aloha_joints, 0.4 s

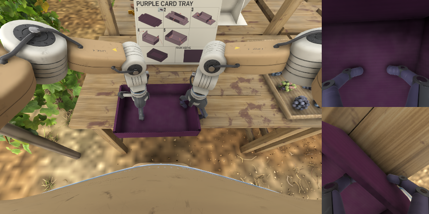R joints 81 12 -107 83 -69 -7 -66, 385 -138 12, 1 2 -100, -69 -73 -2, 46, tips 0 -31 130, 0 31 130. L joints 84 -3 -117 67 -62 4 -16, 399 83 2, -1 0 -100, 100 2 -1, 48, tips 0 32 130, 0 -33 131. Torso joints 552. Base. Head 0 60. Camera 83 -1 584, 50 0 -87, 0 -100 0
[1.463, -0.056, -2.050, 1.165, -1.090, 0.073, -0.283, 0.38, 0.000, 0.032, 0.130, 0.000, -0.033, 0.131, 1.418, 0.210, -1.872, 1.444, -1.198, -0.126, -1.149, 0.36, 0.000, -0.031, 0.130, 0.000, 0.031, 0.130, 0.552, 0.000, 0.000, 0.000, -0.001, 1.049]

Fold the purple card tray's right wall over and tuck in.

[1.444, -0.062, -2.063, 1.150, -1.074, 0.062, -0.289, 0.26, 0.000, 0.030, 0.132, 0.000, -0.030, 0.134, 1.371, 0.227, -1.795, 1.415, -1.269, -0.161, -0.752, 0.27, 0.000, -0.026, 0.128, 0.000, 0.021, 0.127, 0.551, 0.000, 0.000, 0.000, -0.001, 1.049]
